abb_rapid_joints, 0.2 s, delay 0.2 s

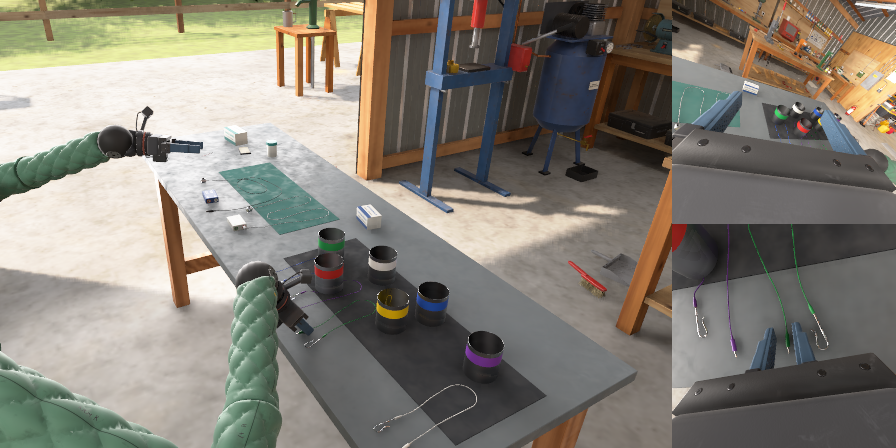R joints 52 56 -62 117 40 -77 -118, 783 -300 14, 56 -5 -83, -10 -100 0, 24. L joints 48 54 -41 125 34 -38 -125, 798 184 314, 84 -54 -10, -50 -82 27, 110. Torso joints 654. Camera 169 -1083 833, 59 65 -48, 75 -66 3
T_ROB_R: MoveAbsJ [52.1,56.3,-62.0,116.6,39.6,-77.2,-117.6], vmax, fine, tool0;
T_ROB_R: g_MoveTo 23.6;
T_ROB_L: MoveAbsJ [48.4,54.4,-40.8,125.0,34.4,-38.0,-125.3], vmax, fine, tool0;
T_ROB_L: g_MoveTo 110.0;
Set_torso [654.1];

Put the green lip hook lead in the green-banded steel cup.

T_ROB_R: g_MoveTo 0.0;
